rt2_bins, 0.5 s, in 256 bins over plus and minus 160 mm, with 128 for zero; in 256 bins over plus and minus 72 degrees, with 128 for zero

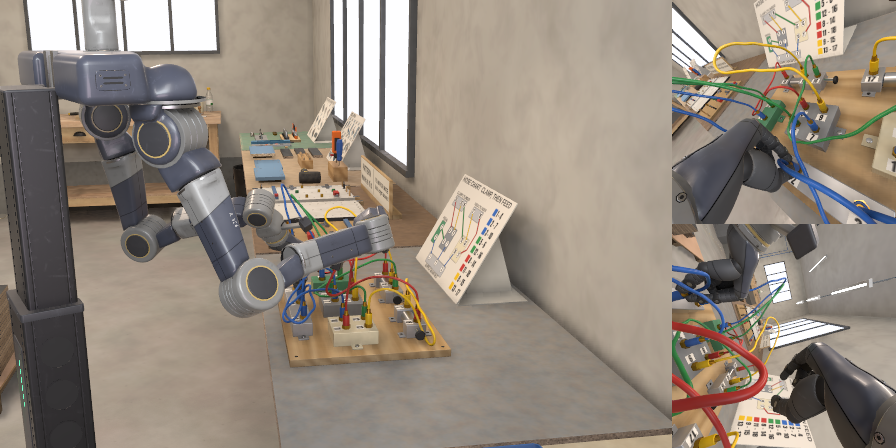R 595 -118 1066, 71 35 -61, 1 86 50, 14, tips 15 26 124, 15 67 125, 6 43 74, -10 40 66, -22 39 59. L 463 26 952, 4 -6 -100, -87 -49 -1, 0, tips 15 -36 124, 18 -54 126, 6 -44 70, -10 -40 62, -21 -39 56. Base. Camera -352 -1451 1524, 51 82 -25, 85 -53 -1

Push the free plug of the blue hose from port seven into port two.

0 128 128 128 128 128 128 217 128 128 128 128 128 128 128 128 128 128 128 128 128 128 128 125 128 113 128 128 128 255 128 128 128 128 128 128 128 128 124 128 127 125 128 128 126 128 128 128
